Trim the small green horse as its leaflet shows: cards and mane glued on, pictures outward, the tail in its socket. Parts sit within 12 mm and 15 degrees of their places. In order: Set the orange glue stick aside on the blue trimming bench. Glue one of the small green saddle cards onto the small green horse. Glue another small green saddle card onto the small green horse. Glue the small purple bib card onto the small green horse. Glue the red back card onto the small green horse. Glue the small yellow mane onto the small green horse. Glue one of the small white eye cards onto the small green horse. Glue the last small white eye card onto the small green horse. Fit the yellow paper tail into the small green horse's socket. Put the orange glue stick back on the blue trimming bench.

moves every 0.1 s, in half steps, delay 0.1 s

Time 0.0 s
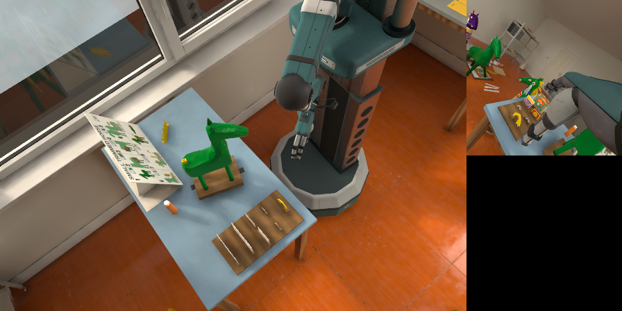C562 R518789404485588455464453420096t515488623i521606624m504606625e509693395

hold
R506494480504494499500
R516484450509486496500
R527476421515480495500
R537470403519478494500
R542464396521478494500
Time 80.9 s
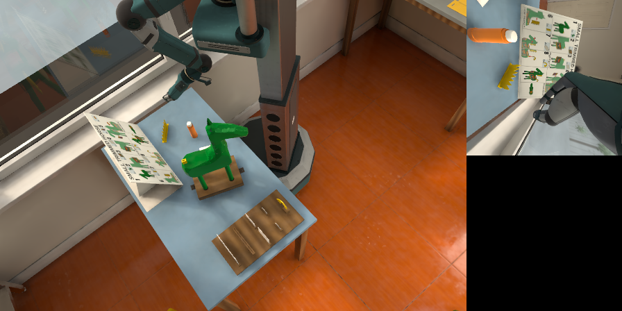C562 R382804490433566535451495413009t515530624i515564626m506544575e387690486

B463501474
B458501471
B452501468
B448502464
B444502460
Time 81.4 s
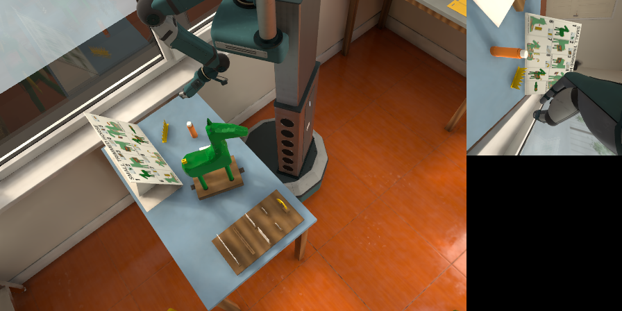C562 R398804493437566540443495418009t515530624i515564626m506544575e405690488

R500500502 B440502459
B437503457
B434503454
B431503454
B429503453
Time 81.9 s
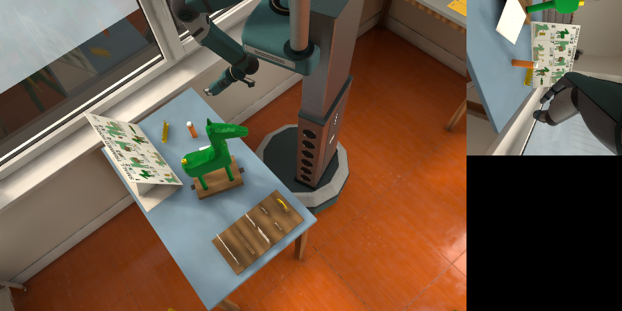C562 R431804494445566551429495429009t515530624i515564626m506544575e434691488

B428503451
B428503450
B428504450
B428504451
B429503453
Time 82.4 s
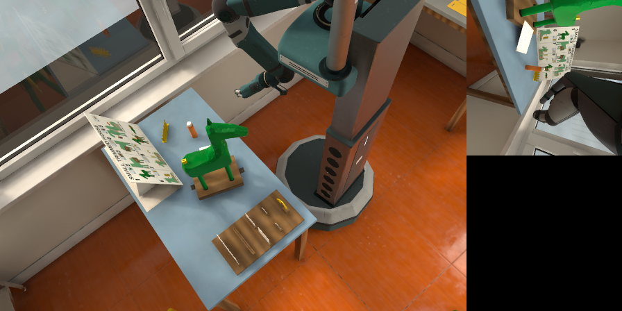C562 R466804488455566561417495444009t515530624i515564626m506544575e468691482

B430503454
B432503453
B435503455
B438503458
B442503461
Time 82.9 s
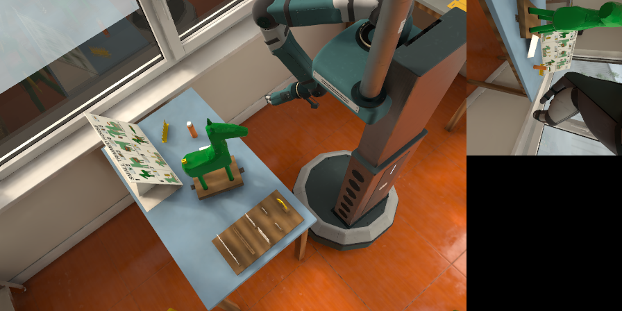C562 R498804476467566568408495460009t515530624i515564626m506544575e499691469

B446502464
B450502467
B455502469
B460502473
B465501478
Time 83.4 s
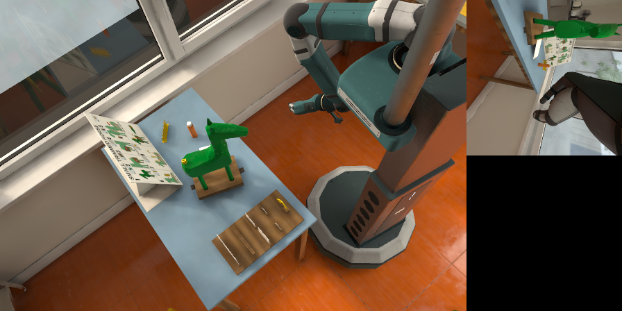C562 R520804463477566572404495473009t515530624i515564626m506544575e521691456

B471501482
R498500500 B477501485
R498500500 B483501489
B489501493
hold
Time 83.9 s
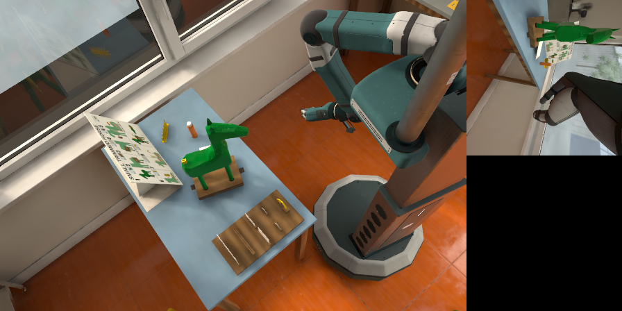C562 R531804454482566573402495480009t515530624i515564626m506544575e531690448

B500501505
B501501517
B500501532
B500501546
R499500496 B500501558
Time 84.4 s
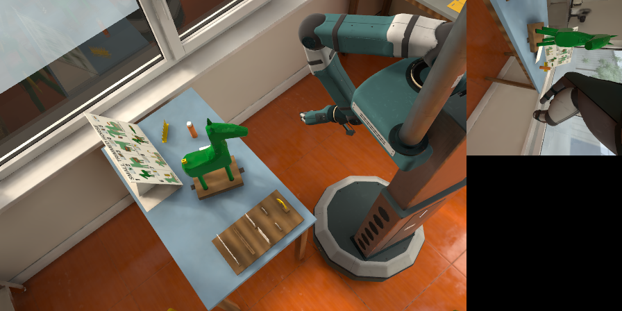C562 R528804450478566572403495475009t515530624i515564626m506544575e528690443

B500501565
R500500500500500500500 B500501570
B500501572
B499501570
B499501565
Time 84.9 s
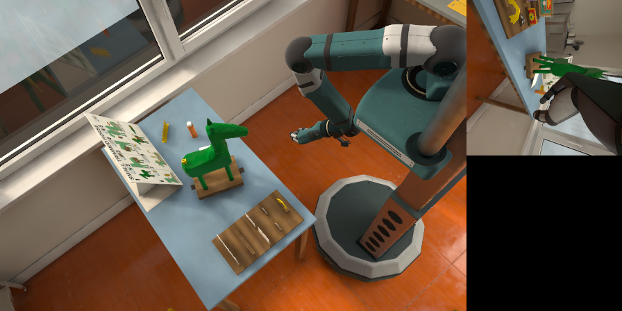C562 R515804428461566564413495451009t515530624i515564626m506544575e517691422

B499501557
B499501546
B499501533
B500501519
R500500502
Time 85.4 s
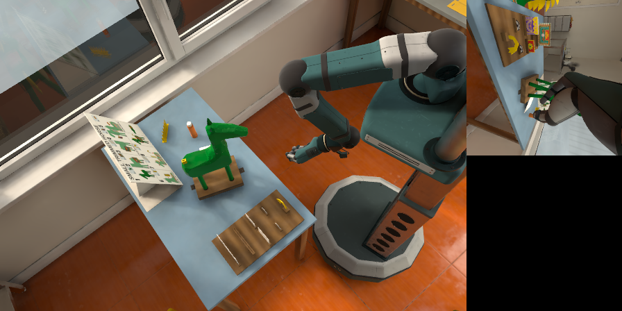C562 R509804409449566555424495435009t515530624i515564626m506544575e512691403

hold
hold
hold
hold
hold
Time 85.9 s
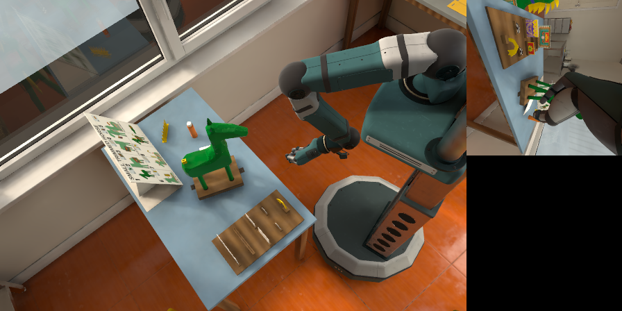C562 R509804408448566555425495435009t515530624i515564626m506544575e512691402

B500500500
Rt512505500i500510501m500500504
Rt537521493i498538497m498509529
Rt549539478i505561486m496550550
Rt539553463i511564474m494592534
Rt507556456i509542475m499595500
